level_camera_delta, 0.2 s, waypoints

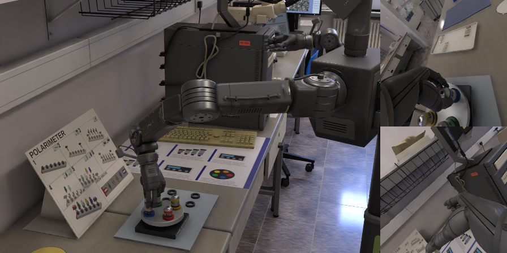R 311 400 1893, -89 16 -42, -42 6 91, 81, tips 13 -10 103, 18 89 104, 3 90 105, -11 90 102, -24 88 86. L -124 766 1361, -5 99 15, -36 -16 92, 20, tips 13 -23 104, 20 -55 105, 6 -56 105, -8 -36 47, -18 -35 42. Base. Camera 871, 0 36 93, 100 0 0

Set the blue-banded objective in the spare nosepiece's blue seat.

R500500500500500500500 L501505499500514500486t501487497i499508498m500507498r500500500l501501501 B500500500
